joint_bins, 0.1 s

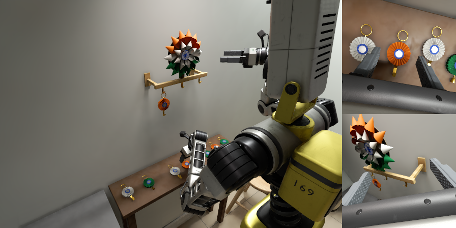R joints 61 25 -4 137 -124 91 26, 416 -126 593, 80 60 -7, 60 -80 -2, 110. L joints 22 2 -42 94 0 -90 -139, 462 22 65, 42 -1 -91, -2 -100 0, 68. Torso joints 461. Camera -161 530 801, 72 -47 -50, -55 -83 -1

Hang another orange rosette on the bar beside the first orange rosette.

128 128 128 128 128 128 128 255 130 126 128 122 129 128 128 157 128
